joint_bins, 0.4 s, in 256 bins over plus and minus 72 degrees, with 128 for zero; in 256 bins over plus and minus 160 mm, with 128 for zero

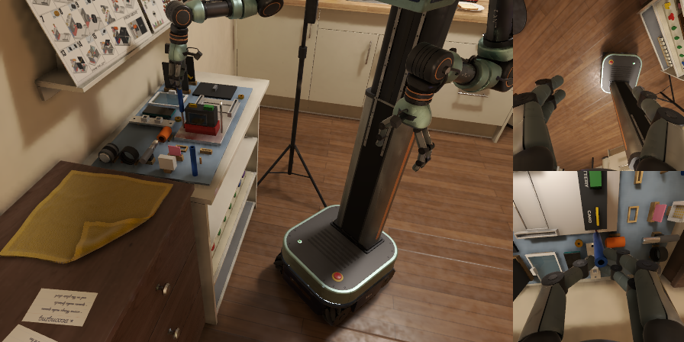R joints 10 38 79 36 -84 -48, 482 -498 206, 12 -3 -99, 75 66 7, 5, tips 0 -12 145, 12 15 147, -12 7 146. L joints -28 8 139 7 -110 96, 252 251 254, 0 0 -100, 0 -100 0, 100, tips 0 60 146, 12 -58 147, -12 -58 147. Torso joints 932. Base. Camera 997 613 789, -48 -61 -63, -79 61 2

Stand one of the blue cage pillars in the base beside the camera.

131 120 110 121 141 120 0 128 131 127 128 127 127 128 127 128 128 128 128 128 128 128 203 128 128 128 128 128 128 128 128 128 128 128 128 128
